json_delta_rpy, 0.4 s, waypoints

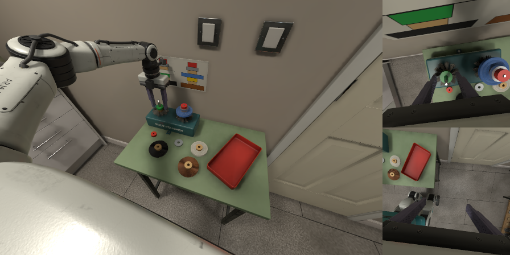R 320 -312 373, 0 0 -100, 0 -100 0, 128. L 586 393 122, 0 0 -100, 6 -100 0, 61. Base. Head 22 48. Camera 143 30 546, 62 25 -74, 38 -93 0

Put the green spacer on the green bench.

{"right": {"position": {"x": -0.1, "y": -0.1, "z": 0.0}}, "left": {"position": {"x": 0.3, "y": 0.2, "z": -4.8}, "rotation": {"roll": 0.1, "pitch": -0.2, "yaw": 0.0}}, "base": {"forward": -0.2, "left": 0.0, "turn_left": 0.0}}
